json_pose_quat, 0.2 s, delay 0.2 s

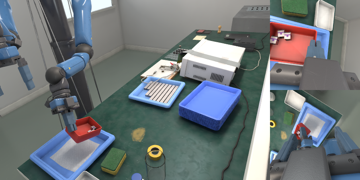R 706 -8 373, 21 7 -97, -9 -99 -9, 94. L 682 106 153, 63 15 -76, 62 -69 38, 2. Camera 1265 300 632, -85 10 -52, 18 98 -11
{"right": {"position": [0.706, -0.008, 0.373], "rotation": [0.042, -0.992, 0.050, -0.106], "gripper": 0.094}, "left": {"position": [0.682, 0.106, 0.153], "rotation": [0.066, 0.855, 0.387, 0.340], "gripper": 0.002}}

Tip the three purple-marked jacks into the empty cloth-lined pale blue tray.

{"left": {"position": [0.693, 0.018, 0.174], "rotation": [0.173, 0.826, 0.449, 0.293], "gripper": 0.000}}
